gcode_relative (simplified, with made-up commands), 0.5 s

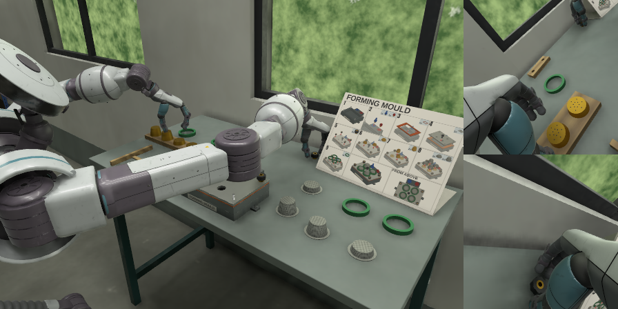R 1083 -172 889, 0 0 -100, 91 -42 0, 42, tips 21 27 153, 34 89 155, 9 89 155. L 732 299 956, 1 0 -100, -97 24 -1, 60, tips 21 -18 153, 34 -98 154, 9 -98 154. Base. Camera 37 -964 1511, 56 70 -44, 78 -63 -3

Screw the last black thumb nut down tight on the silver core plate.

T1 G91 G1 X0.2 Y-0.6 Z-4.8 A0.0 B0.0 C0.0 S31.9
T1 M100 (thumb) -0.1 6.0 0.0
T1 M100 (index) 0.0 -5.6 0.0
T1 M100 (middle) 0.0 -4.6 -0.1
T2 G91 G1 X0.0 Y0.0 Z0.0 A0.0 B0.0 C0.0 S60.0
